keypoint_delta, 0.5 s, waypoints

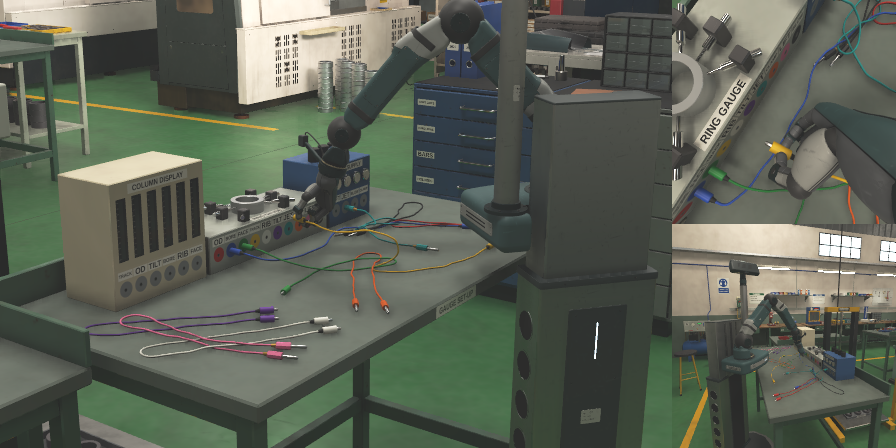R -87 681 2315, -66 65 -38, 36 72 59, 1, tips 19 35 106, 19 55 108, 7 46 63. Base. Camera 767, 0 28 96, 100 0 0

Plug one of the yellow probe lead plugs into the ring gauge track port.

R440554472490492507487486500t502521485i506477482m500500500 B500500500
